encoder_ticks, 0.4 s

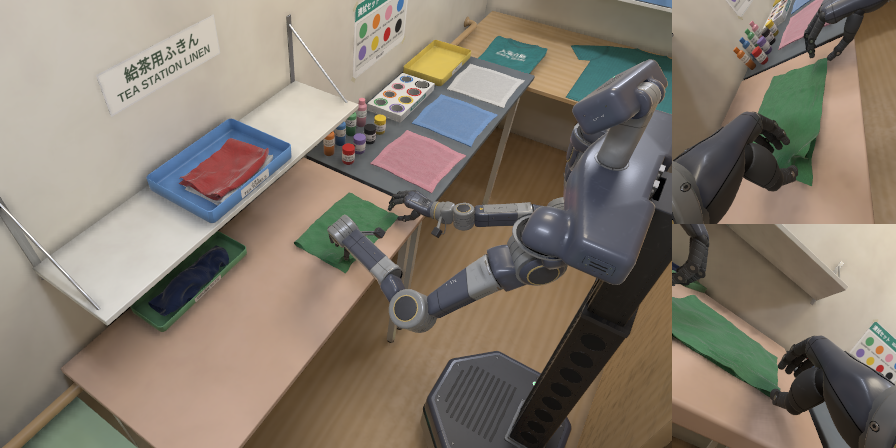R joints 73 13 -102 82 -71 -24 90, 567 -113 38, 65 5 -76, 76 2 65, 32, tips 15 23 124, 21 70 125, 4 70 125, -13 71 122, -27 73 109. L joints 35 55 -70 61 74 -58 -41, 602 144 64, 0 1 -100, -58 82 0, 34, tips 15 -22 124, 21 -71 125, 4 -71 125, -13 -72 121, -28 -74 109. Torso joints 670. Base. Camera 32 1039 1279, 39 -57 -72, -83 -56 0
2876,2195,882,2986,1246,1774,3070,32,15,23,124,21,70,125,4,70,125,-13,71,122,-27,73,109,2443,2679,1249,2739,2888,1386,1578,34,15,-22,124,21,-71,125,4,-71,125,-13,-72,121,-28,-74,109,670,0,0,2048

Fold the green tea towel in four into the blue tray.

2859,2279,841,3108,1567,1656,2845,33,15,23,124,21,70,125,4,71,125,-13,71,122,-27,73,109,2508,2668,1226,2856,2826,1409,1698,34,15,-22,125,21,-71,125,4,-71,125,-13,-72,121,-28,-74,109,670,0,0,2048
